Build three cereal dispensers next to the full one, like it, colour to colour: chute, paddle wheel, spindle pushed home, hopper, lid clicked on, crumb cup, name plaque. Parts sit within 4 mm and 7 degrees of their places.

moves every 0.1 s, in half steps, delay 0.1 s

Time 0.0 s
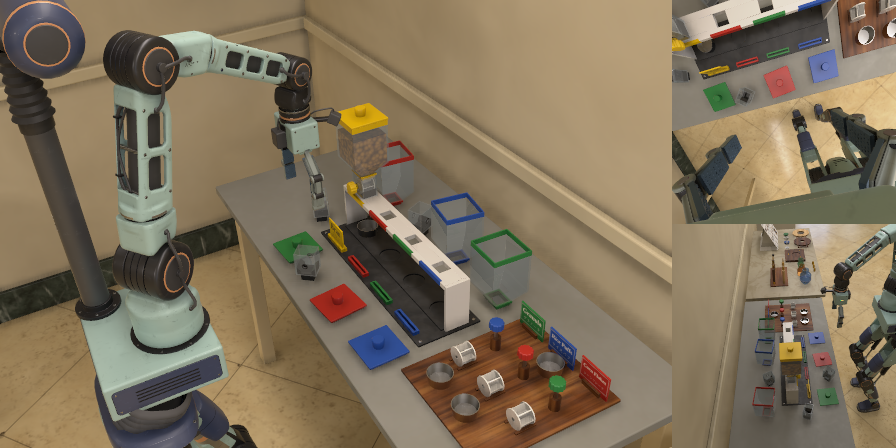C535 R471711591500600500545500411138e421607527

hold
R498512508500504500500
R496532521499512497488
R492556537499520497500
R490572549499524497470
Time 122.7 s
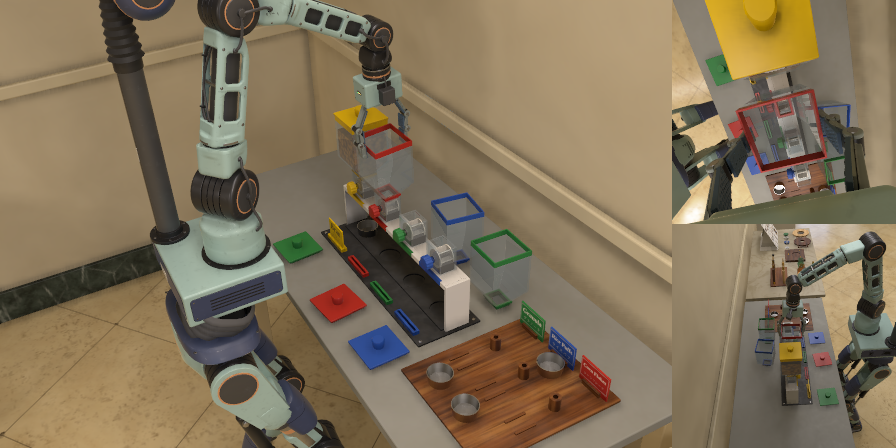C535 R517711641503600506588494547099e448608590

R507504513493500505500
R505502512494500503500
R503502506
hold
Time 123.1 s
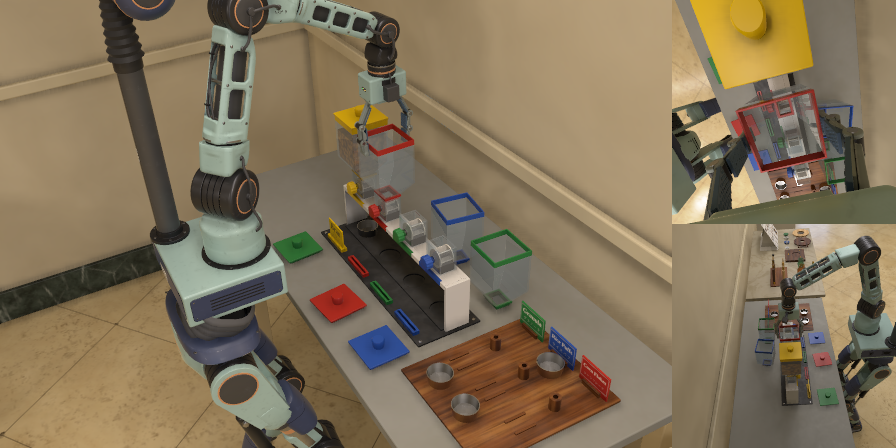C535 R518712643500600501588499547099e451610595

hold
hold
R500500500500500500513
hold
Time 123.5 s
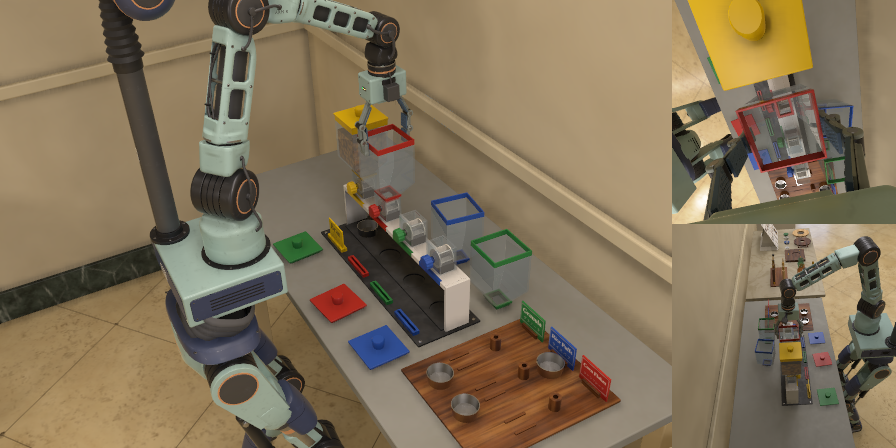C535 R518712643500600501588499547099e451610595

hold
hold
R500498500
R500478500
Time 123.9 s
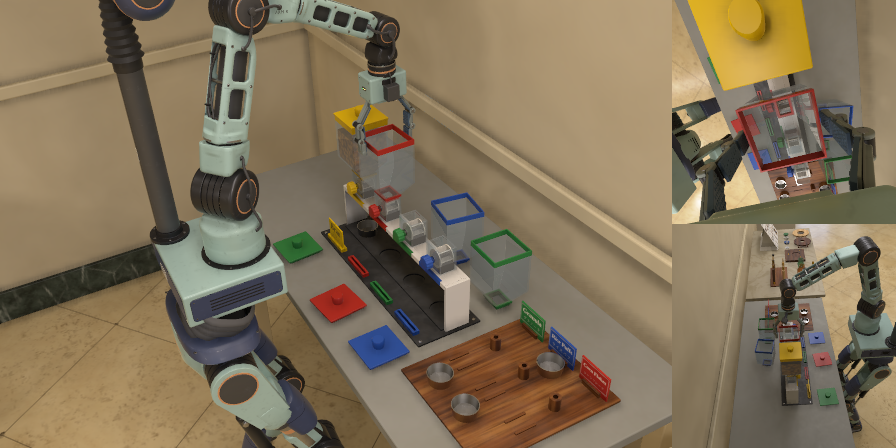C535 R518712643501600501588499547113e451610595

R503456499
R512442490498500499500
R527442478496500498500
R550456460495502497500e507502504
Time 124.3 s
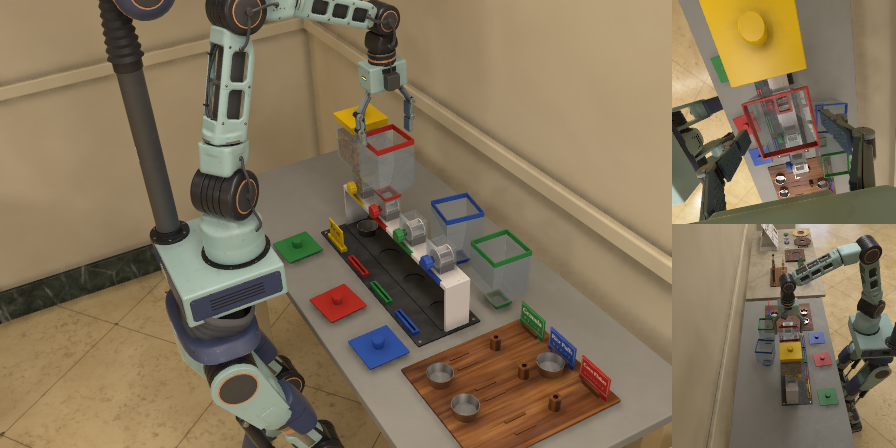C535 R520702642501600500588499547113e450609592

R569478446495502497500e518508514
R572512443495500497500
R572542443495500497506
R568558447
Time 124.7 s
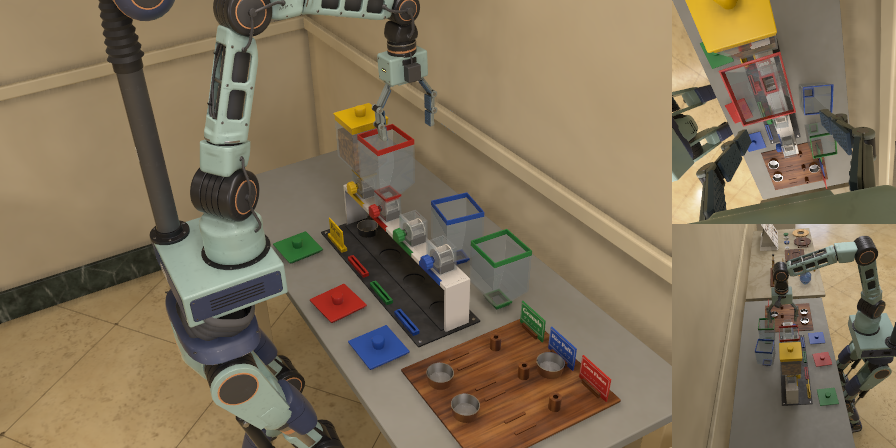C535 R534700630503600496589499546113e456612596

R564566450496502498500
R561566453498502499500
R559568452
R561566453500502500500
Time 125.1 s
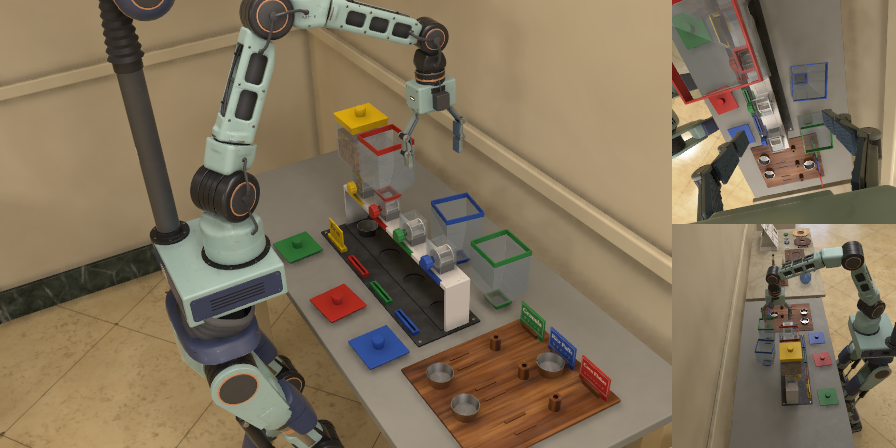C535 R549714619503600495589500545119e468617601

R561564453
R561568453502502501500
R561568453e564542506
R561566453503502499500e563544501
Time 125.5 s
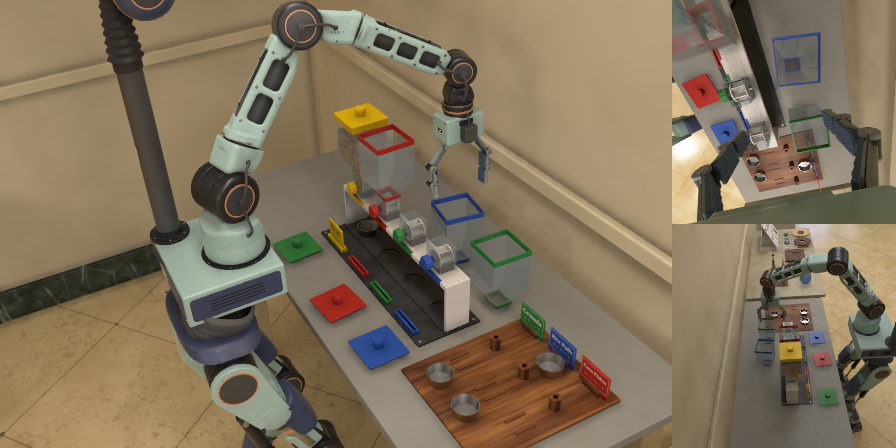C535 R562729609501600495590501544119e483626602

R561566453504504500500e565548491
R561564453507504499500e565550484
R556560457505504498508e558548480
R543548466504504497500
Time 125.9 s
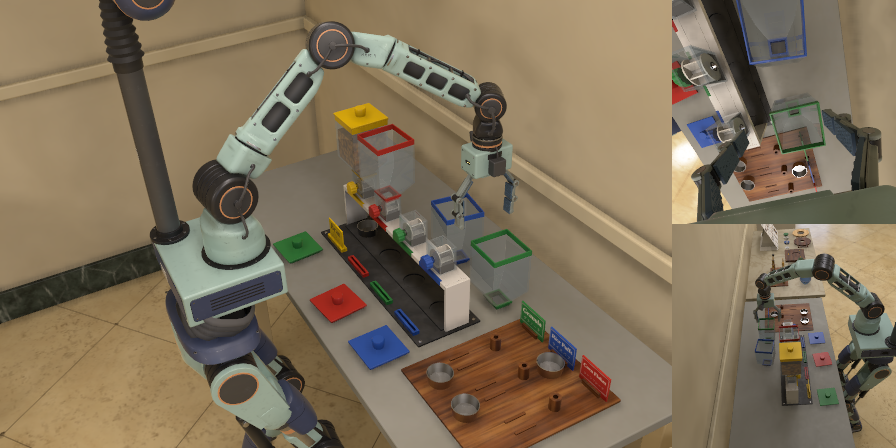C535 R575744598500600499591500542119e497638599

R530534477503502499500
R515516488
R505504496501500498500
R500498500
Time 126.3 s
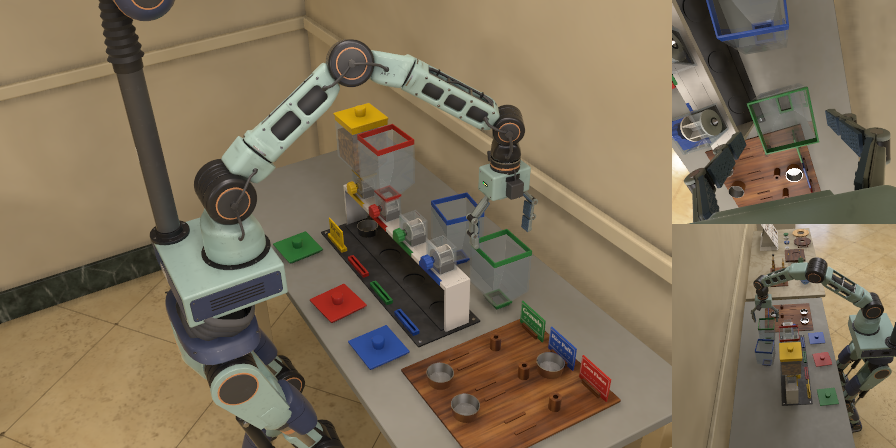C535 R581750594500600500591500541127e502642597

hold
hold
hold
hold
R500514500
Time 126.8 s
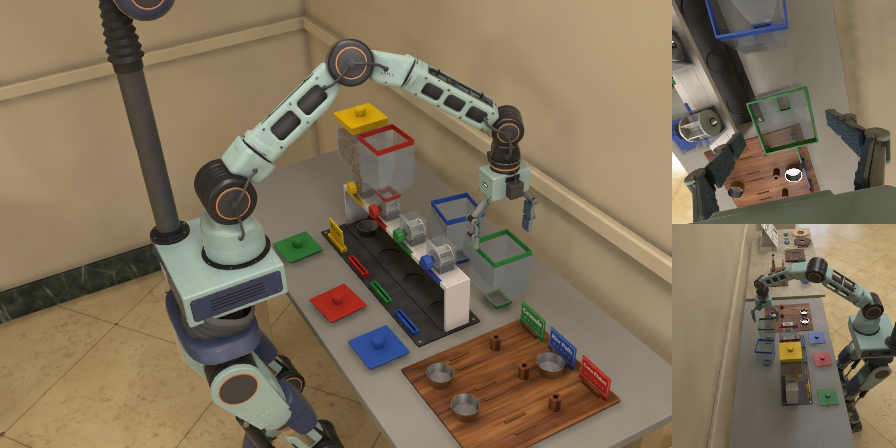C535 R581750594501600501591499541127e501641597

R500528500
R500536500
R498534499
R500532500
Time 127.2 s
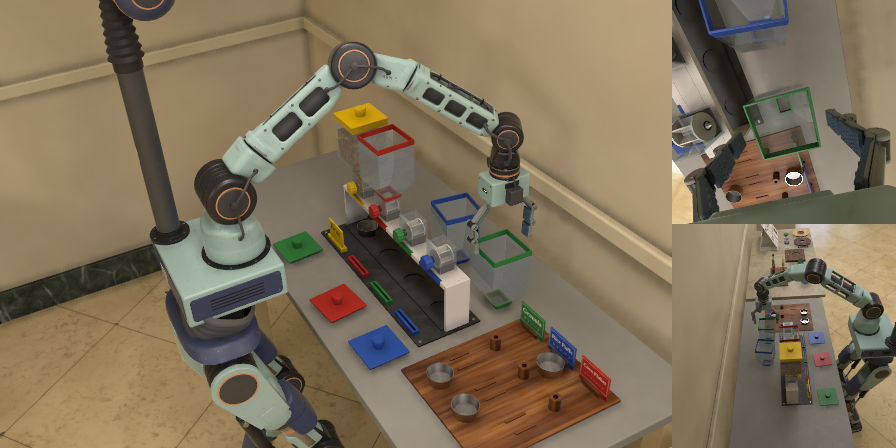C535 R581756594501600501591499541126e503644597

R500526500
R500516500
hold
hold
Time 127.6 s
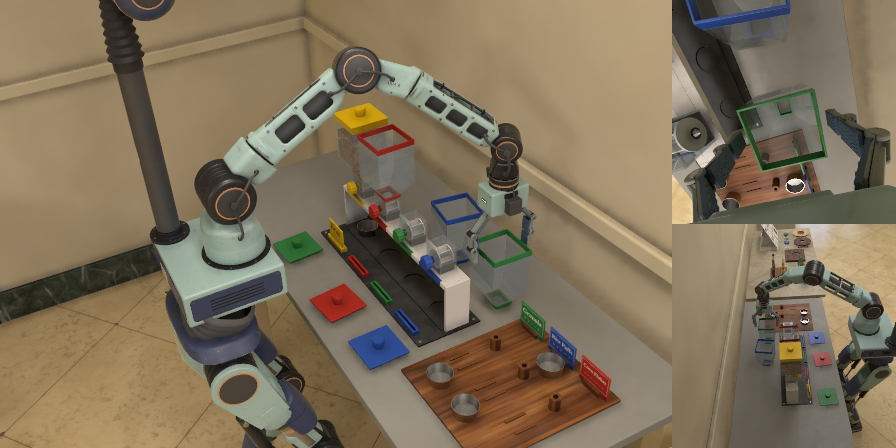C535 R581760594501600501591499541127e505646597

R500500500500500500467
hold
hold
hold
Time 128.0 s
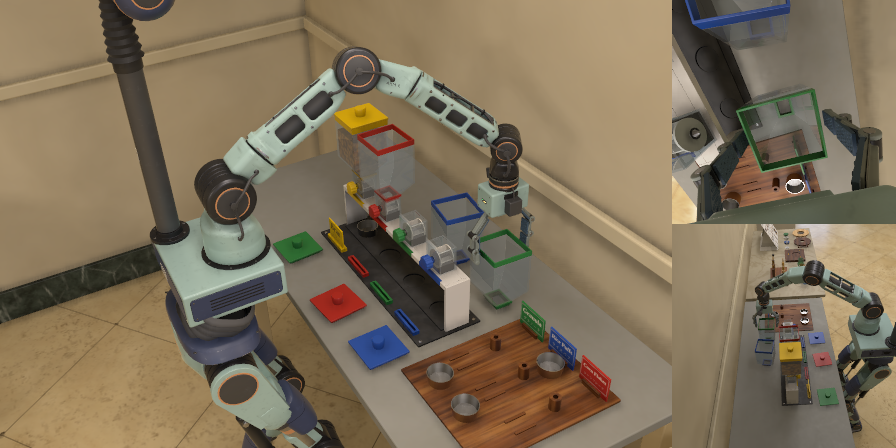C535 R581760594501600501591499541107e505646597

hold
hold
hold
R500500500500500500493
R500500500500500500504
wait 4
R497478501
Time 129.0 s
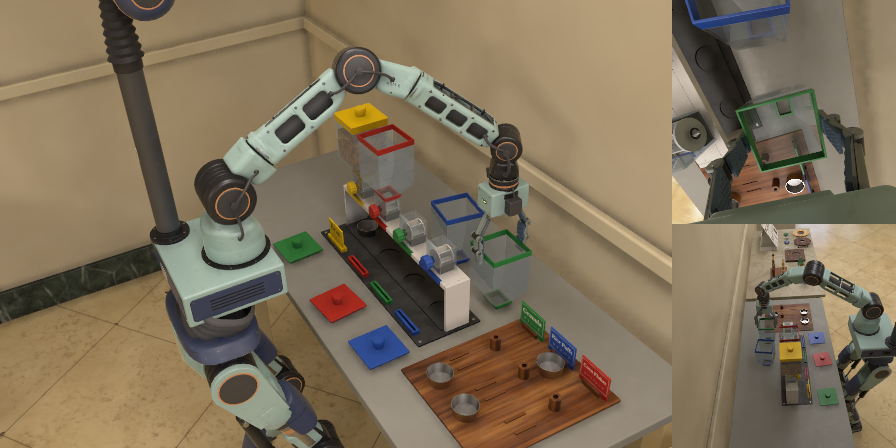C535 R581760594501600501591499541099e505646597

R492452503502502501500
R481426506504502500500e469458500
R470412509504502500500
R467404512504502500500
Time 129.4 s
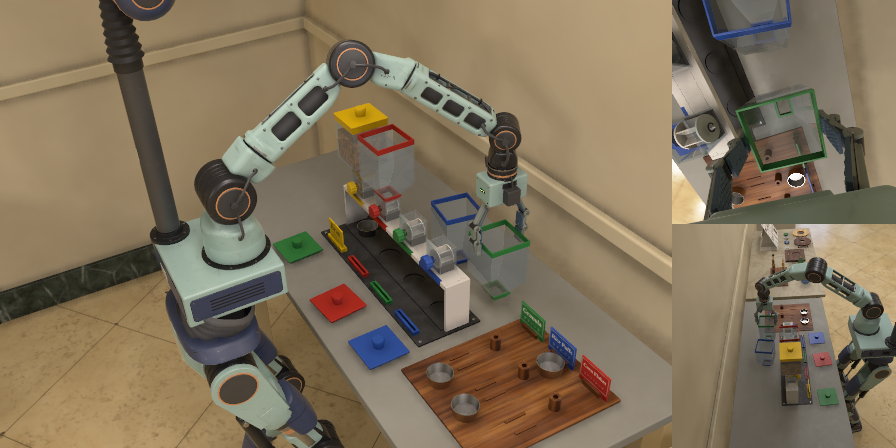C535 R578749595501600503592498540099e498637597

R465404511506502501500
R465404511506502501500
R465404511506502501500
R461406514506500501500
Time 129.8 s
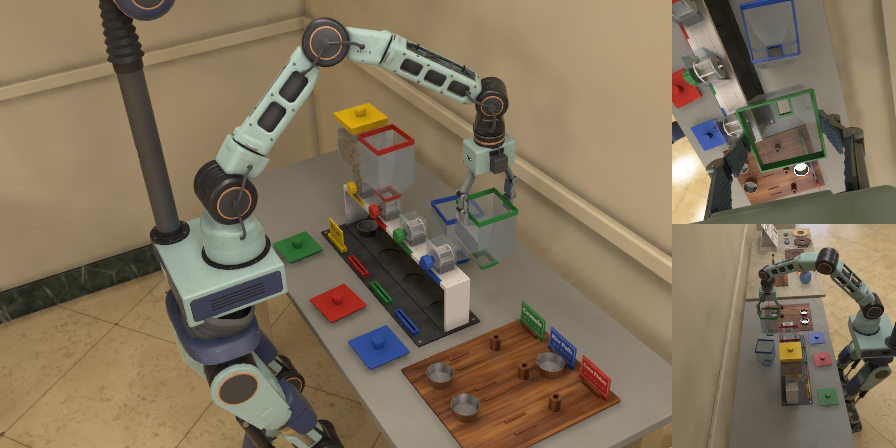C535 R570728598501600507592496538099e486625593

R457410514506500501500
R449416516507500499500
R437424521507498499500
R426436525507496499500
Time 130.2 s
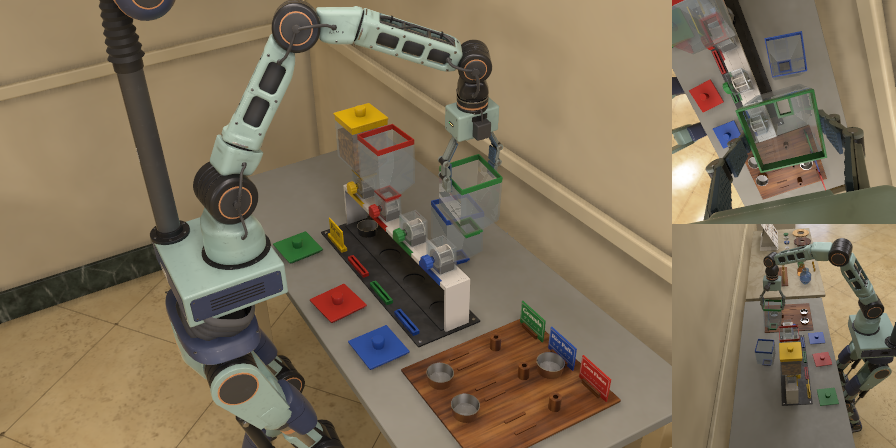C535 R560709601502599512592493538099e471615588

R418450527505496498500
R411470528502494496500
R408488529501492494500
R417506525501494494500
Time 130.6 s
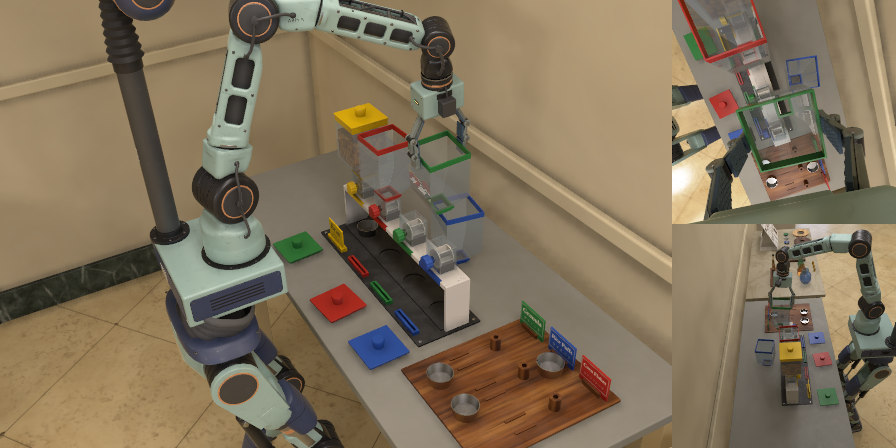C535 R541700607505599515590489541099e452607579

R435518521499494497500
R464530513498496499500
R487534504
R497522501
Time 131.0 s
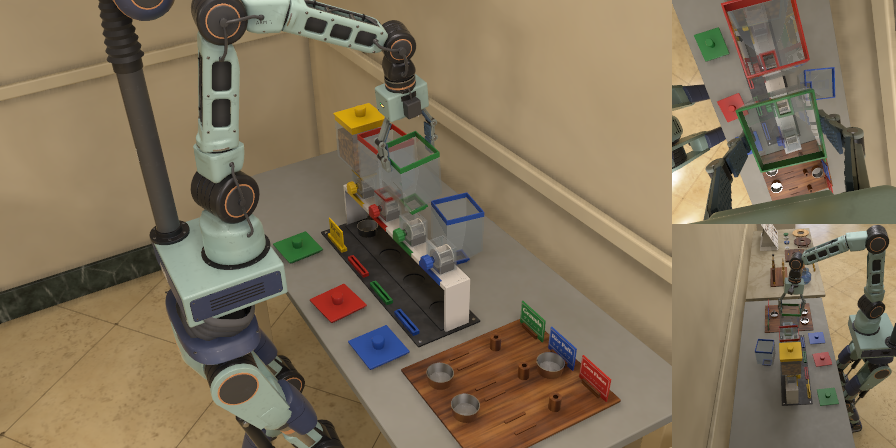C535 R529705611508599514589487544099e446606575

hold
R500498500
hold
R500500500
R501506498
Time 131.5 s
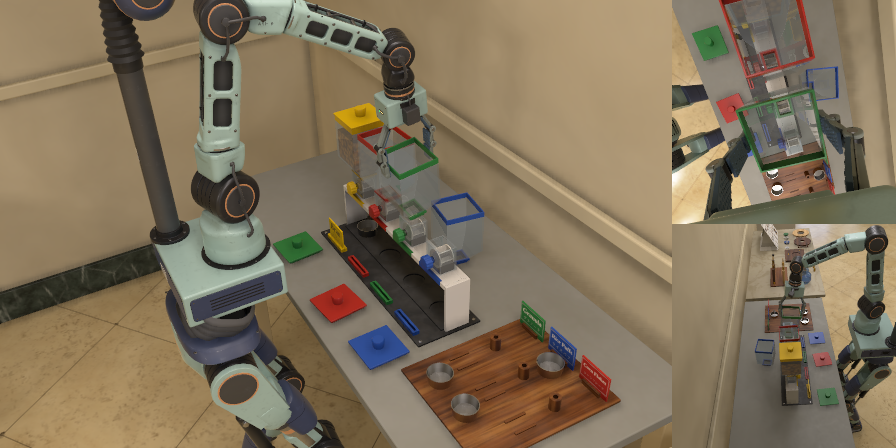C535 R529706611508599514589487544099e446606576

R502512496
R504514497
R501510498
R498504495
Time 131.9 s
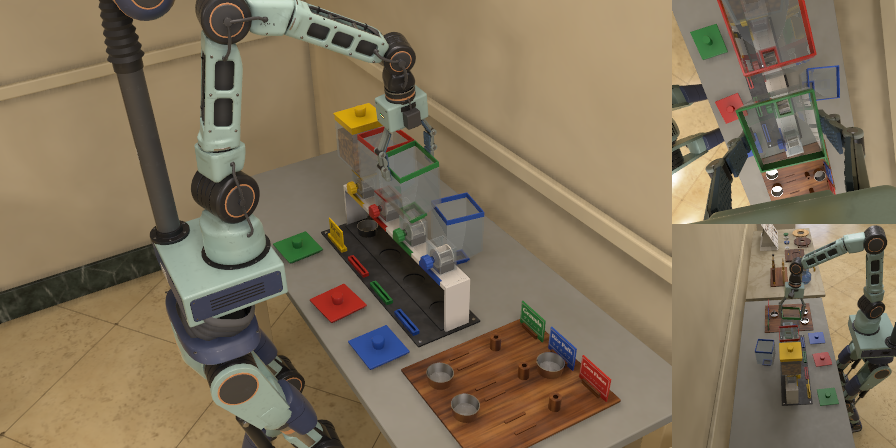C535 R530709610508599514589487544099e447606577

R497500492
R497500492
R499502497
R503502506495500502500
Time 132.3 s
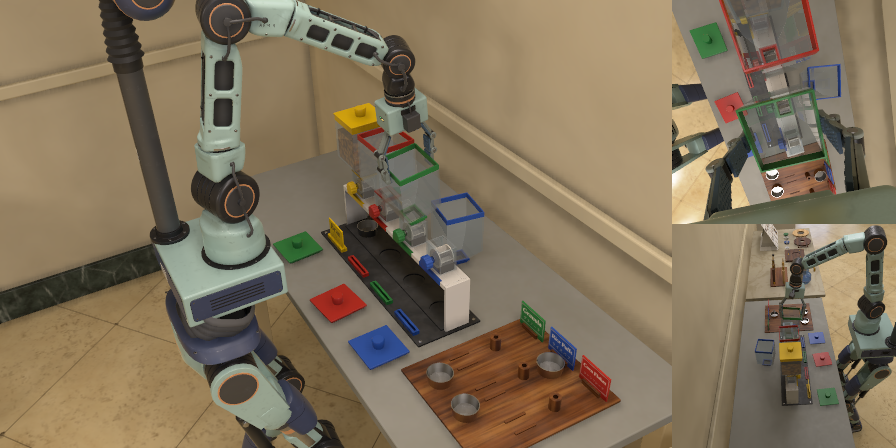C535 R529710609508599515589487544099e447606576

R506502514489500503500
R508504515488500505500
R506502514491500504500
R507502513491500504500
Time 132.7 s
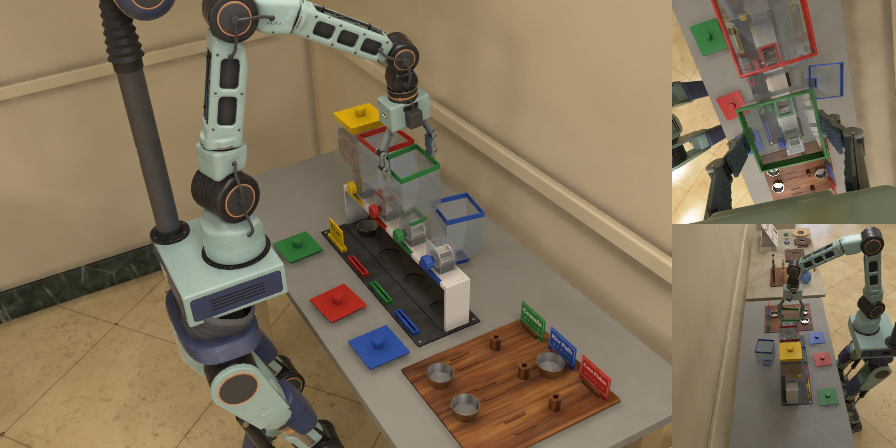C535 R531711612505600508589492545099e451607581

R507502513492500503500
R505504512492500503500
R505502512494500503500
hold
